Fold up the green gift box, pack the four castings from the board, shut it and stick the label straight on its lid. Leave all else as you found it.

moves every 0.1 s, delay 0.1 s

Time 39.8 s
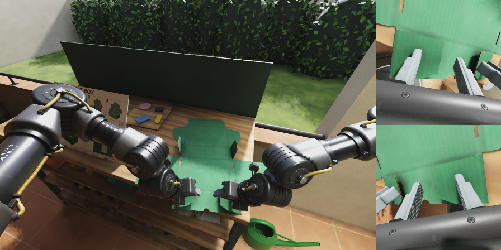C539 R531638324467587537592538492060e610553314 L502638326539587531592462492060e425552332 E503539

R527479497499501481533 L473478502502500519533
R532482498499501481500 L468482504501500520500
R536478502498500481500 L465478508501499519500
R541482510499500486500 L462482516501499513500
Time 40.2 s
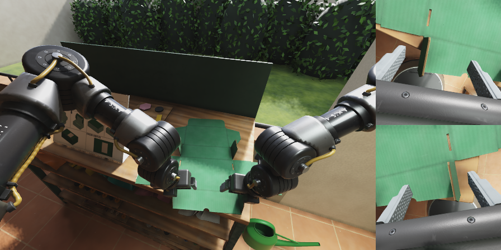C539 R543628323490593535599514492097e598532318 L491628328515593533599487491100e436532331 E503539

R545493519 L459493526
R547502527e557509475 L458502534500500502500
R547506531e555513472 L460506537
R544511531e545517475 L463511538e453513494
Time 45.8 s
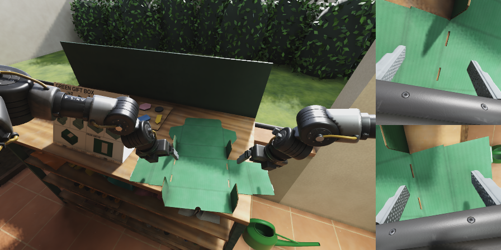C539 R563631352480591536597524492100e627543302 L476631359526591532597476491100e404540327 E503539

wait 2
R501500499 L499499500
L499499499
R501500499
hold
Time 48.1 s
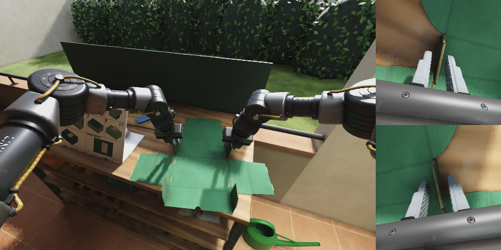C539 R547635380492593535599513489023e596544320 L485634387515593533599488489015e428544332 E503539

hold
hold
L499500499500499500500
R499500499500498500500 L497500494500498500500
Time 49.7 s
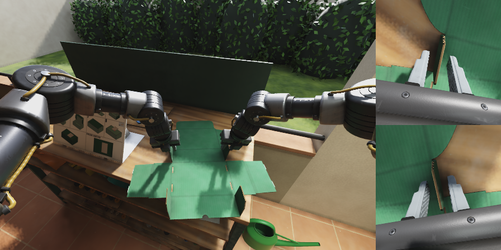C539 R544635378487593534599512504030e597544320 L481635376510593535599488504030e423542332 E503539

R500499497 L500500497
R501497481 L501498480
R503495463500500500540 L500495463500500500540
R511493455500500500540 L493493454500500500540
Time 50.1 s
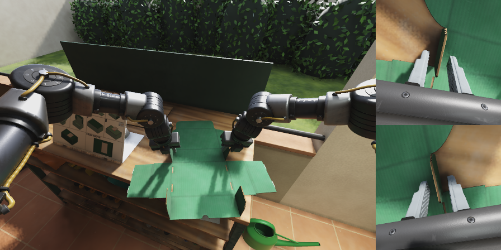C539 R544634373487593534599512503030e598543319 L481634370510593535599488504030e423541331 E503539

R520495457500500499540 L484494456500500500540e481490495
R530497463500500499540 L473497461500500501540
R537499469499500499538e537494478 L465500467499500501540
R542503474e539498475 L460502471499500501540
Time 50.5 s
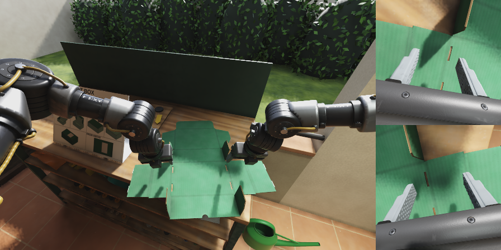C539 R553632357488593535599511504083e611540313 L473632354510593535599489503067e415538330 E503539

R542506478e539503473 L459505474
R543510483500500501500e538508471 L458510479500500500500
R542513487 L460513484500500499500
R527510493 L473510491
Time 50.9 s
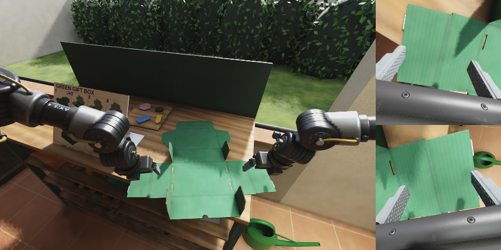C539 R571635348488593534599512503100e627541302 L456635344510593535599489503100e399538325 E503539

R510504498 L489504497
hold
hold
hold
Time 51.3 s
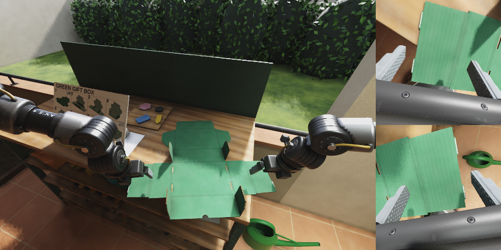C539 R576637347488593534599512504100e632543297 L451637342510593535599488503100e391541321 E503539

R498510498500500501500 L501510499500500499500
R496520497500500502500 L502521498500500498500
R496522497500500503500 L502522499500500497500
R495516500 L504516500
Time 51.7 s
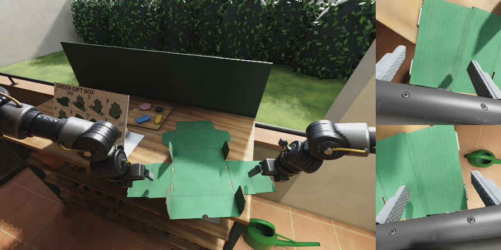C539 R575642346486593534599514504100e632546298 L452642342512593535599486503100e391545322 E503539

R494508500500500501500 L506507500500500499500
R492502499 L508501499500500499500
R493498499 L507498500
R495495499 L506496500
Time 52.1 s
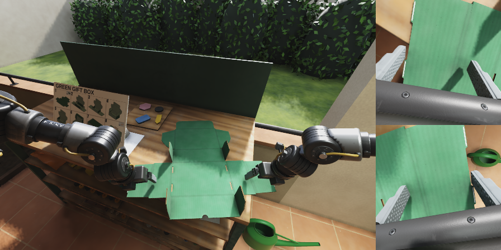C539 R572645346485593534599515504100e631550299 L454645342513593535599484504100e391549322 E503539

R495490500 L505491500
R494486500500500502500 L505486500e504487501
R492481500500500504500 L508481500500500496500e499484498
R489479499500499507500 L511478500500500493500e493487495
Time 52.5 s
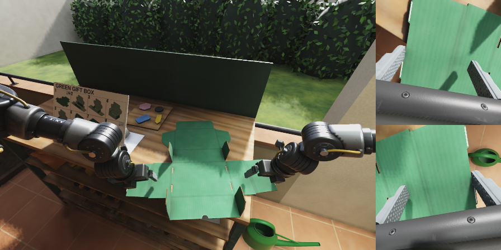C539 R571641346485593534599515503101e631548299 L455641342513593535599485504101e393546323 E503539

R484479499500499508500 L515479501500501492500
R481484499500499507500 L518483501501501493500
R477488499 L523487501
R474492499499499504500 L527491501
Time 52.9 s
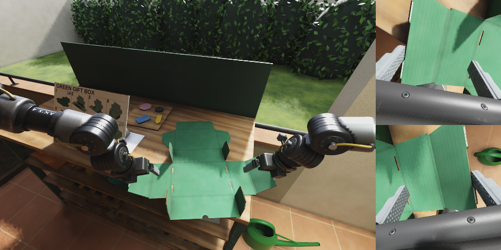C539 R568633346479592535598521503101e633544298 L459633342518592536598479504101e391541322 E503539

R475496500 L526495502
R477496499e487495511 L522496502
R483497499 L515498500
L507500500500500498500
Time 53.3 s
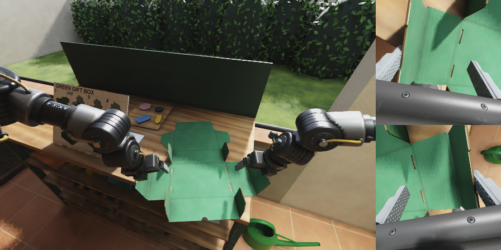C539 R558630346477591534597523503100e627541302 L468630343520591535597477503100e400538325 E503539

hold
hold
hold
R495501499500500501475 L502500499500500499475
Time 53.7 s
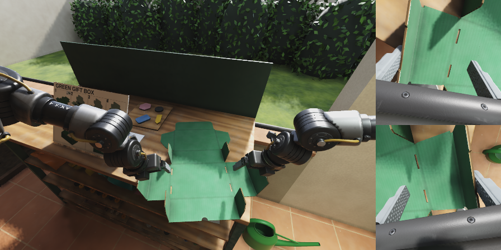C539 R557630346477591533597524503100e626541303 L469630342521591535597476503100e401539325 E503539

R491501499500500501460 L503501499500500499460
R489502499500500502460 L505503500500500498460
R489504500500500504460 L507504501500500496460
R490508500500500507460 L510508501500500493460
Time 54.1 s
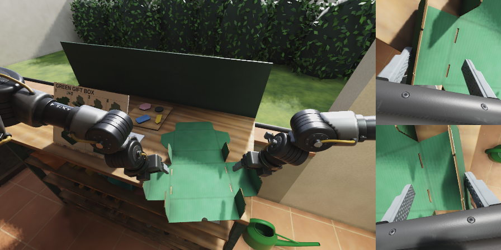C539 R554631345475591533597525503074e625542304 L471631342522591535597475503073e401539326 E503539

R490512500500500510473 L511511501500500490500
R489514500499500512500 L512514501500500488500
R488515499499500512500 L511515501501500489500
R490517499 L509517500501500492500
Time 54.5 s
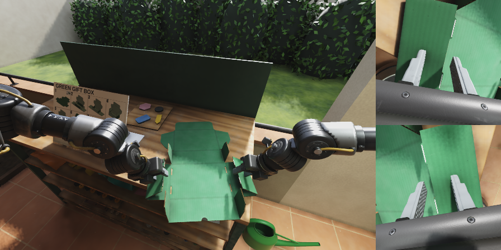C539 R550636345463587533592538503040e628549302 L475636343534587535592462504040e395548324 E503539

R493517500500500503500 L506517500e497517499
R496512500 L503512500
R500503500500500500500 L500503500500500501500
R509489500500500495500 L492489500499500506500
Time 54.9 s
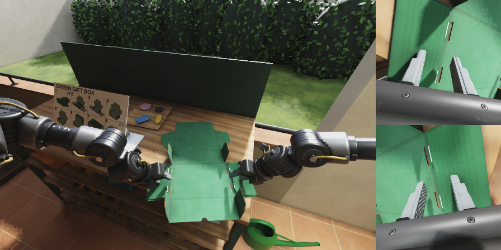C539 R548641345459585533591542503040e628555302 L477641343538585536591458503040e393556323 E503539

R518478501500500489495 L482478499499500511495
R526479501501500487500e497468501 L474479499500500513500
R530487500501500486500 L470487498500500514500
R534496501500500486500 L466495499499500514500
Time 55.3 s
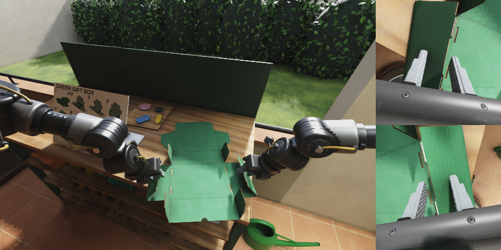C539 R556635345472590534596529503035e628547302 L469635342526590535596471503035e396546324 E503539

R533501502500500487500 L466500500499499513500
R522502502500500491500 L477502500499499509500
R508500501 L491501499500500504500
hold
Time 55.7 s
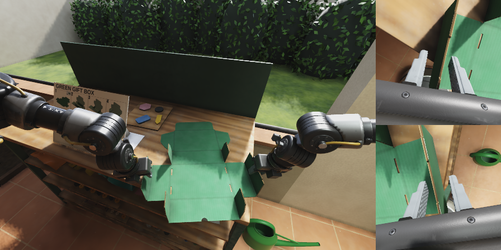C539 R566634346485593534599514504035e627542301 L459634342512593534599485504035e396540324 E503539

R500499500500500500465 L500499500500500501465
R500500500
L500500500500500500500
hold
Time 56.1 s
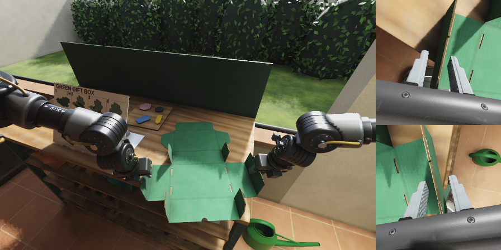C539 R566634346485593533599514504028e627542302 L459634342511593535599486504025e397539324 E503539

hold
hold
R499498500500500499500 L501498500500500501500
R493487499500500494500 L507487500500500506500
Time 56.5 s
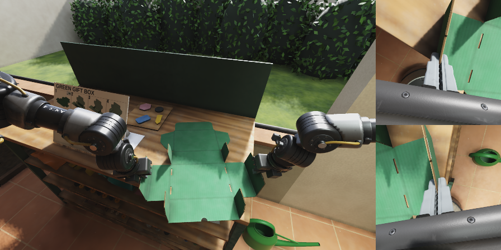C539 R566634346485593533599514504002e627542302 L459634342512593535599486504002e397540324 E503539

R486475499501500488500 L514475501500500511500e550465510
R475467499501500486500 L525467501500500514500
R466466499501499486500e433459527 L535466501499500514500e576454501
R456470498500499487500e423462524 L544470501499500513500e582459494
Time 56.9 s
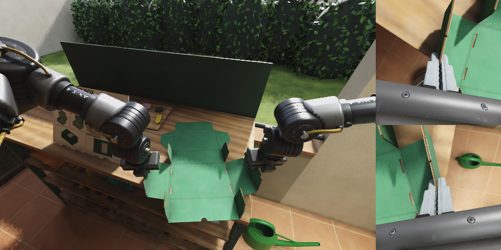C539 R561624346505594534600494503002e613532310 L464624342493594534600506504002e415528327 E503539

R456480498500499491500e430471515 L543479501500501509500e564479494
R482497499500499500500e481490503 L517496501501501500500e513501500
R514513501500499509500e538511492 L485513501501501491500e462513505
R531525502499500514500e568527485 L470525500501500486500e437521506
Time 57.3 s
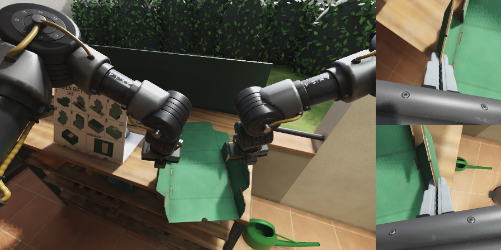C539 R552616346517592535598481503002e587518317 L473616343481592533598519504002e441516326 E503539

R530529502499500515528e566531482 L472527500501500486528e438525503
R518521501 L483519500
L494508500500500495500
hold
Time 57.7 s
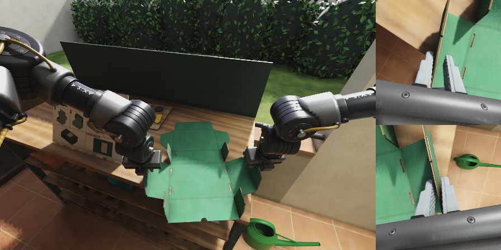C539 R561625346503594534600495504019e609527310 L463624342494594534600505503025e419524327 E503539

L499500499500499499500
hold
R501498500500500501500 L501497501
R500481498 L503480501
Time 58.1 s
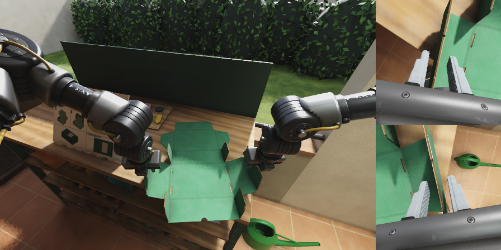C539 R561624346503594534600496504030e610528311 L464624342495594534600503504030e418525327 E503539

R497465493 L507463501500499500500
R490471477495500500500 L514467501498492498500
R483489460490500500500 L520484502497486497500
R480504454488500501500e483491506 L526498506496483497500
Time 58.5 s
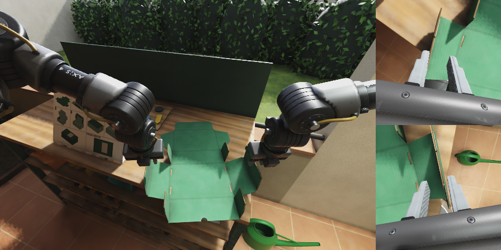C539 R559614340502595530600497504030e611521308 L468613343495595532599502511030e419517325 E503539

R481510454487501501470 L529503508495482496500
R482511452487501501500 L530503507495482496500
R482511450488500500500 L529503504496482496540
R483514449488500500500 L529505502496482496540e528507503
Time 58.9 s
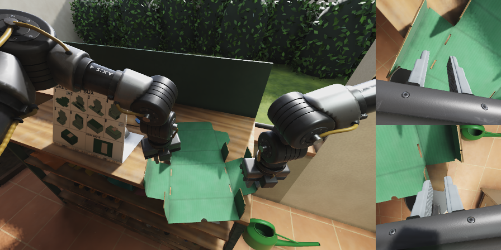C539 R551618320501599514600499503013e604519310 L479614345492597524593498536030e430518326 E503539

R485519454488500501500 L527509502496482496540
R490531471491500501500 L525514503496482496539
R495540488e488534515 L524519502496482496500
R499529498e492524509 L523521501496482496500
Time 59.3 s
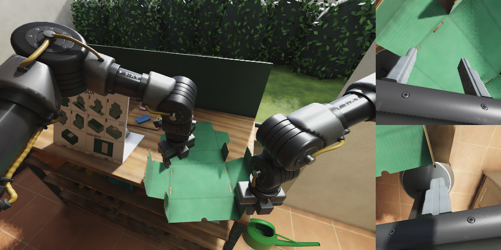C539 R545628305500600500600500504000e597525316 L490618346492598516580496560074e441523328 E503539

R500511499 L522522499496482496500
L520522498496483496500
L518523497496483496500
L515525497496483496500
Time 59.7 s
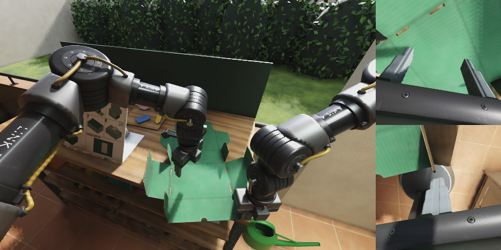C539 R545633304500600500600500504000e595531319 L499628346494600508562497578077e448532330 E503539

L512528496496482496500
L509529495496482496500
R499500500 L507528495497484496500
L503523497498490498500
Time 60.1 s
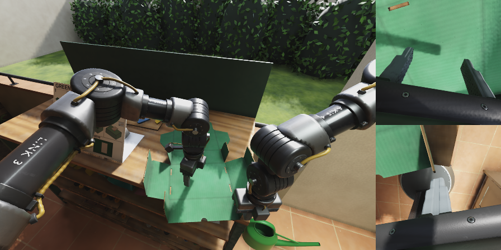C539 R545633304500600500600500504000e595531318 L504639344499600501540500592077e451544331 E503539

L501517498
L500511499500499500500
L500508500
L500507501
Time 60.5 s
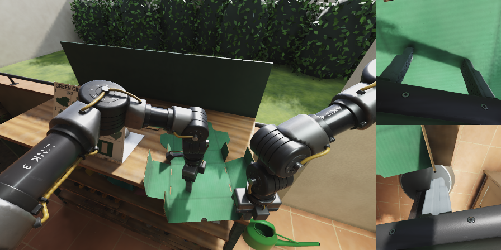C539 R545633304500600500600500504000e595531318 L505646343500600500534500594077e451550332 E503539

L500509500
hold
L500510500
hold
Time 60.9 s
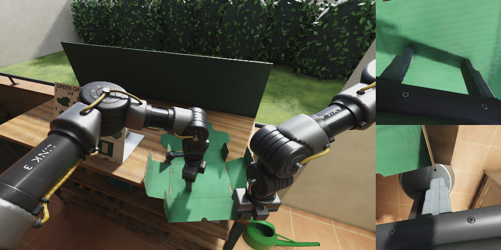C539 R545633305500600500600500504000e595531319 L505646344500600500534500594077e451551332 E503539

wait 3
R501500503
R501500504
hold
hold
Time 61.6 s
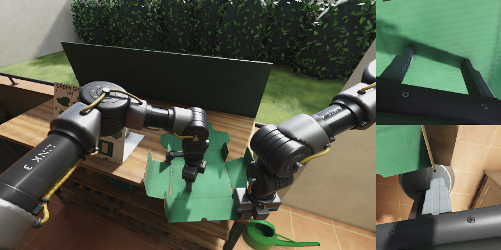C539 R545633305500600500600500504000e595531319 L505646344500600500534500594077e451551332 E503539

hold
R499501505
R498500509
R498495513
R498489517
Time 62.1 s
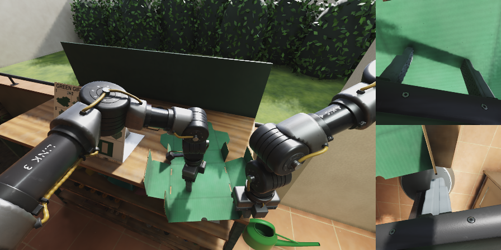C539 R545633306500600500600500504000e595531319 L505646344500600500534500594077e451551332 E503539

R499483524
R499481533
R499485542
R498492548
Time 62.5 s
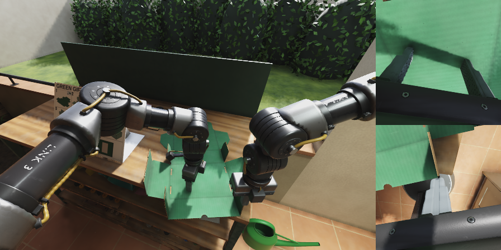C538 R544626315500600499600500504000e597526317 L505646345500600500534500594077e452551333 E503539

R498501548e493501503
R498510545e490506506
R499516540
R499518536501500500500
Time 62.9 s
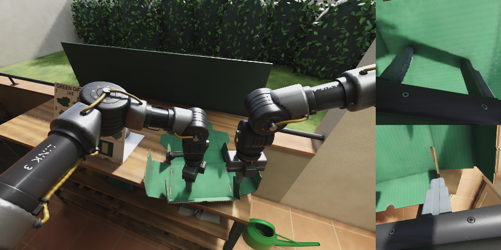C539 R544625332500600500600500504000e595526318 L505646344500600500534500594077e452551332 E503539

R500509539504500500500
R500497544508500500500
R499488549510500501500
R498488550511500501500
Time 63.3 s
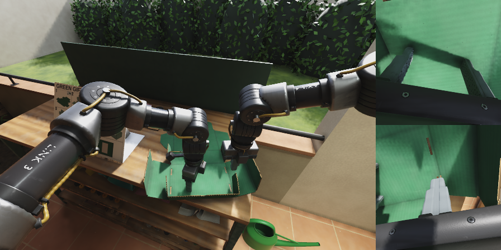C539 R543627348500600505600500504000e591529320 L505646344500600500534500594077e451551332 E503539

R498493551510500500500e487499503
R498498551510500500500e484501504
R498499552510500501500
R498500552510500501500
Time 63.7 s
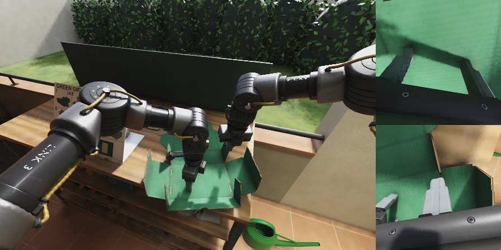C539 R542623368500598519600500504000e586528321 L505646344500600500534500594077e451551332 E503539

R498500552510500500500
R498503548510500500500
R498516529507500500500
R500528508
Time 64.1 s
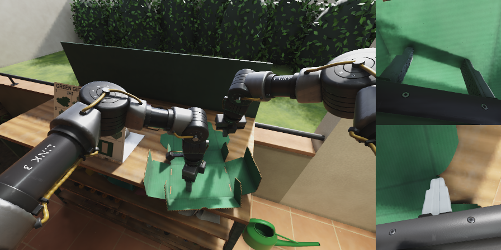C539 R541622389499595532600500504000e579533323 L505646344500600500534500594077e451551332 E503539

R501529497
R501522495
R500511494
R500503491
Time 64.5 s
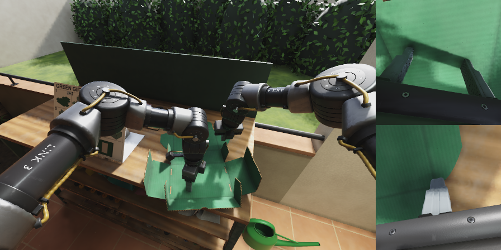C539 R541632389499594534600500504000e579540325 L505646344500600500534500594077e451551332 E503539

R501494489
R502488487
R501486481
R501486474e513480493
